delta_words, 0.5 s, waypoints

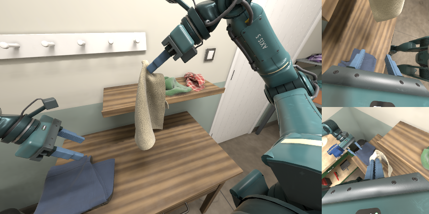R -23 95 333, -71 67 19, 26 1 97, 3. L -256 314 236, 52 82 25, 43 0 -90, 58. Base. Head -29 34. Camera 1420, 0 56 83, 100 0 0

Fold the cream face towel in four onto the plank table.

R right 0 tipaway 0 close 2 B500500500 E500500
